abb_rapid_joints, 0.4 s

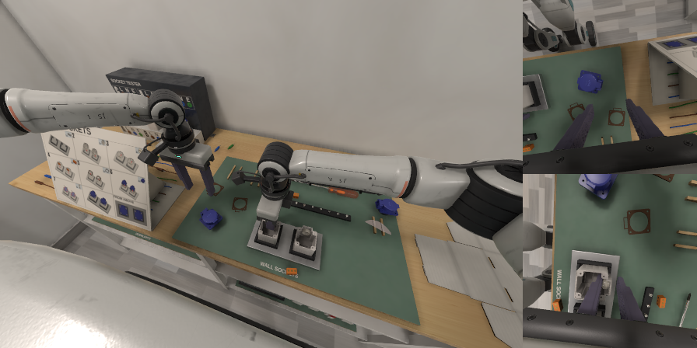R joints 83 0 -99 88 -99 81 -1, 400 72 55, 5 0 -100, 100 -1 5, 29. L joints 104 65 -112 115 -88 80 -132, 405 310 115, 0 0 -100, -1 100 0, 68. Torso joints 376. Base. Camera 145 25 544, 64 21 -74, 31 -95 0
T_ROB_R: MoveAbsJ [83.3,0.3,-98.6,87.6,-99.5,81.2,-0.8], vmax, fine, tool0;
T_ROB_R: g_MoveTo 29.0;
T_ROB_L: MoveAbsJ [103.9,65.4,-111.7,114.6,-88.5,79.5,-131.7], vmax, fine, tool0;
T_ROB_L: g_MoveTo 67.9;
Set_torso [376.3];
Set_base [0.0,0.0,0.0];

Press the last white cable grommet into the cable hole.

T_ROB_R: MoveAbsJ [82.7,0.3,-97.6,84.8,-96.8,81.7,-4.4], vmax, fine, tool0;
